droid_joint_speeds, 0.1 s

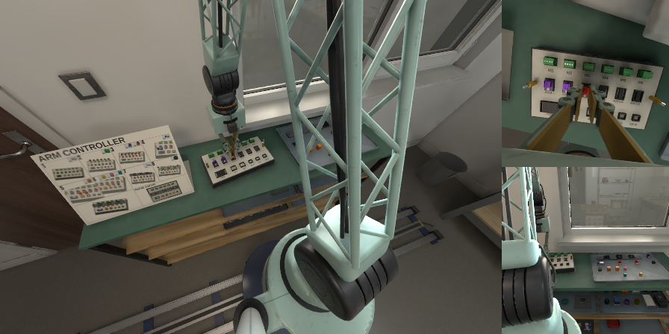R joints -12 26 133 0 21 4, 556 114 904, 0 0 -100, 14 -99 0, 13. Torso joints 76. Base. Camera 49 187 1495, 55 -18 -82, -31 -95 0

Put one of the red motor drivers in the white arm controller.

[0.11, 0.03, -0.03, 0.34, 0.03, -0.43, 0.96, 0.000, 0.000, 0.000, 0.00]
